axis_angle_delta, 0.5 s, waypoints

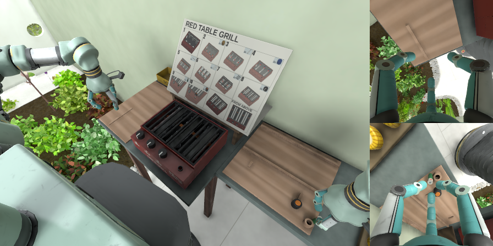R 423 -430 79, 0 0 -100, -25 97 0, 23, tips 0 -20 147, 17 10 147, -17 10 147. L 411 418 141, 0 0 -100, -11 -99 0, 74, tips 0 45 147, 39 -22 146, -39 -23 146. Base. Camera 117 -200 676, 51 39 -77, 54 -84 -7

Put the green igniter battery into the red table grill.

right position: 0.1 -0.3 -0.2; rotation: -0.93 -0.36 -0.07 0.3; gripper: 2.3; index: 0.0 0.0 0.0; middle: 0.0 0.0 0.0
left position: 0.0 0.0 0.0; rotation: -0.94 0.35 -0.04 0.1; thumb: 0.0 0.0 0.0; index: 0.1 0.0 0.1; middle: 0.0 0.0 0.0
base: 0.0 0.0 0.0
